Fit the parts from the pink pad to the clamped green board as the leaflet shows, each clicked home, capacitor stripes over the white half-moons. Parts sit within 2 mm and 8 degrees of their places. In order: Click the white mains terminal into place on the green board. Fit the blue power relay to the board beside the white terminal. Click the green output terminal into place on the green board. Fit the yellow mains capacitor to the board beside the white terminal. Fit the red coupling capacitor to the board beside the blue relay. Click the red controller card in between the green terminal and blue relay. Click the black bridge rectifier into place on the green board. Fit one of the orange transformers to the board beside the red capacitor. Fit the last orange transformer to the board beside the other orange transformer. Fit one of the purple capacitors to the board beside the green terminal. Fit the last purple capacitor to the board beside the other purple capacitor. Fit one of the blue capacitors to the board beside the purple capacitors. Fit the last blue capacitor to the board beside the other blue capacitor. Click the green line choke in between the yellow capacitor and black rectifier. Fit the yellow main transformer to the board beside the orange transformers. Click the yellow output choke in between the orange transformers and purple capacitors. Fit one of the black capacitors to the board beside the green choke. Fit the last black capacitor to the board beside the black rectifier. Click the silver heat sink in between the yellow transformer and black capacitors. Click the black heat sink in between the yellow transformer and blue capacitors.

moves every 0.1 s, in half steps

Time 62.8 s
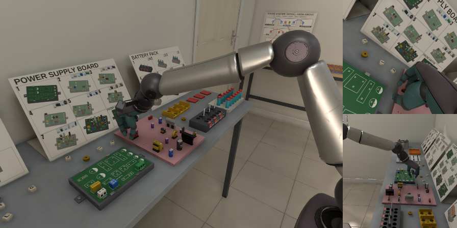C527 R464597410499600501422498563008t515530624i515563625m507543574r490540566l479539559e567517366

R541498646
R541498646500498500500
R541498646
R541500646500498500500
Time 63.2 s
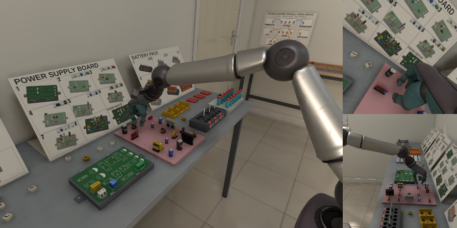C527 R470597433499600500421499562008t515530624i515563625m507543574r490540566l479539559e571523378

R541502646500498500500
R541506644e509574576
R541510638e503580572
R533518612500500500500
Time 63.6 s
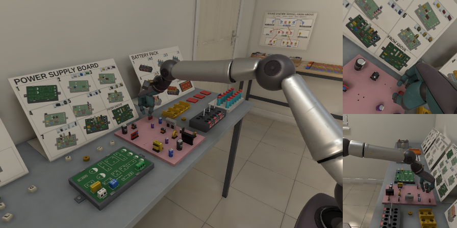C527 R475598455499600500421499561008t515530624i515563625m507543574r490540566l479539559e572534389

R525524583
R515520547
hold
hold
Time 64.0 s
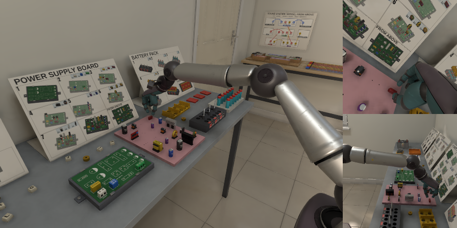C527 R478601463499600500421500561008t515530624i515563625m507543574r490540566l479539559e572541394

hold
hold
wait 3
R500498496
hold
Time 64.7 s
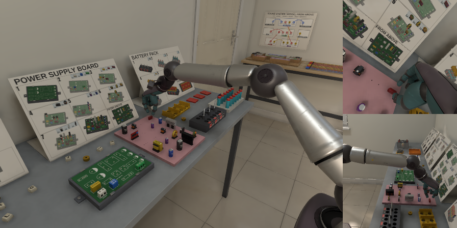C527 R478601463499600500421499561008t515530624i515563625m507543574r490540566l479539559e572541394

hold
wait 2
R502510500
R502522500
R504532500
